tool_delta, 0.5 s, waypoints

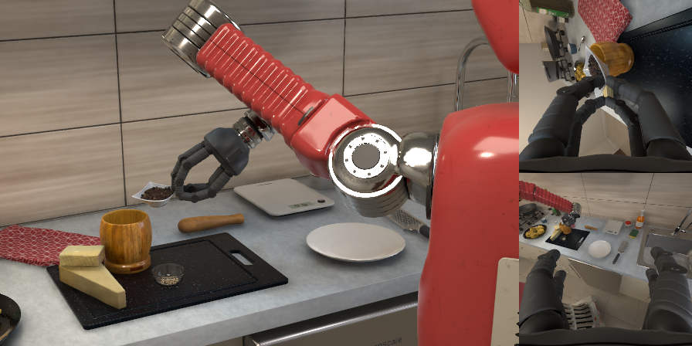R 581 156 1277, -68 47 56, 65 5 76, 126, tips 18 -74 147, 18 74 147, -18 74 147, -18 -74 147. L -150 476 1427, -76 61 -22, 59 79 15, 0, tips 18 6 146, 18 -6 147, -18 -5 146, -18 5 146. Camera 635, 0 30 95, 100 0 0

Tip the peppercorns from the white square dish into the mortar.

R500500500500500500500 L502484501473505515500t500477486i500536475m500535476r500465476
